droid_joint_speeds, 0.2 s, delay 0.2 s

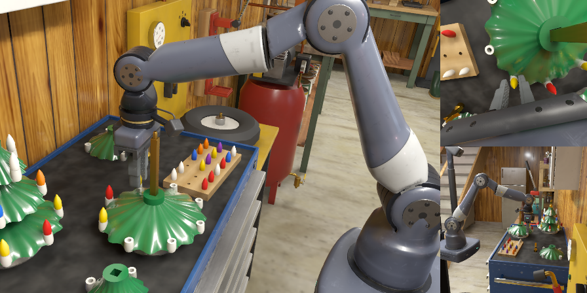R joints -22 40 67 0 74 7, 547 194 71, 0 0 -100, -26 97 0, 21. Torso joints 524. Base. Camera 89 762 529, 40 -79 -46, -87 -49 9

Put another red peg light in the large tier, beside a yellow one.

[0.01, -0.07, -0.07, 0.00, 0.14, -0.01, 0.81, 0.001, 0.000, 0.000, 0.00]
